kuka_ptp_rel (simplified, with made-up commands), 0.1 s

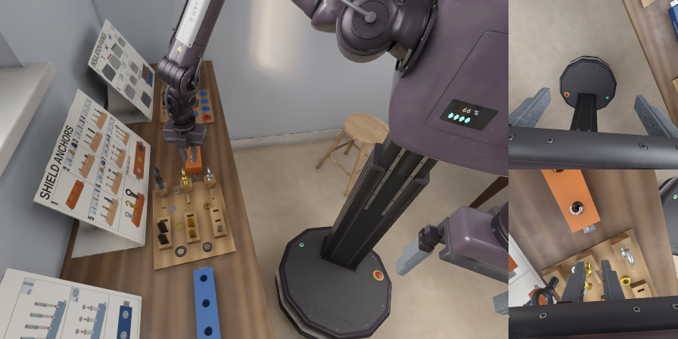R joints 32 116 -96 102 -26 11 65, 125 -610 128, 0 0 -100, -29 96 0, 20. L joints 153 -1 -131 115 -27 42 -153, 375 -19 385, 0 0 -100, 0 -100 0, 110. Torso joints 823. Base. Camera 593 -226 730, -63 -22 -75, -39 92 5

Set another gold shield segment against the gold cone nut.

R: PTP_REL {A1 -1.38, A2 -0.50, A3 2.59, A4 0.86, A5 -0.89, A6 -0.73, A7 -6.42}
